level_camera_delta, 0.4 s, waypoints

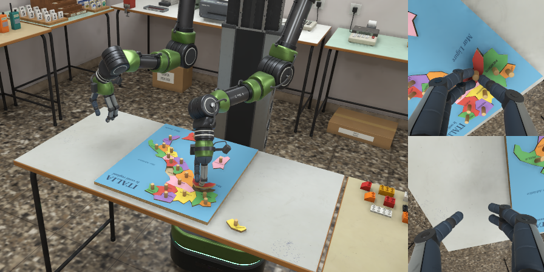R -321 695 1350, 0 100 0, 82 0 -57, 45, tips 0 -32 146, 12 30 147, -12 30 147. L 41 771 1082, -1 100 5, 13 5 -99, 4, tips 0 12 145, 12 -12 146, -12 -7 146. Base. Camera 828, 3 49 87, 100 -6 0

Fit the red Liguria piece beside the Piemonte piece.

R500500500500500500521t500490500i500511500m500511500 L500521500500500501498t500498499i500503499m500500501 B500500500
